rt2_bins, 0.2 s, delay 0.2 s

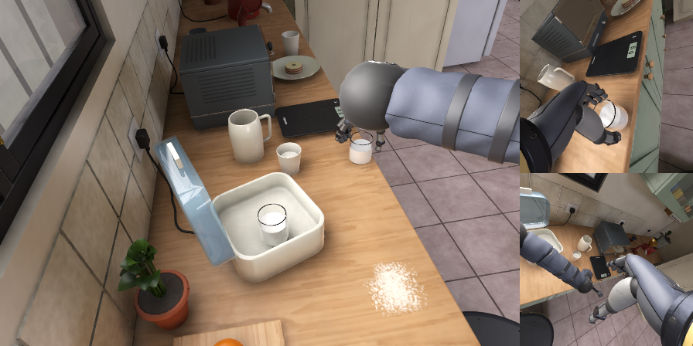R 373 -26 1390, 0 0 -100, 100 0 0, 96, tips 15 -12 123, 21 106 124, 4 106 125, -13 107 122, -28 104 102. L 542 -70 956, 0 1 -100, -100 10 0, 76, tips 15 -1 124, 21 -92 125, 4 -92 125, -12 -92 122, -27 -93 108. Camera 230 655 1548, 52 -54 -66, -78 -61 -11

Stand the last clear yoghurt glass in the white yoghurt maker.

0 128 128 128 128 128 128 0 128 128 128 128 128 128 128 128 128 128 128 128 128 128 128 128 128 128 128 128 128 53 128 128 128 128 128 128 128 128 128 128 128 128 128 128 128
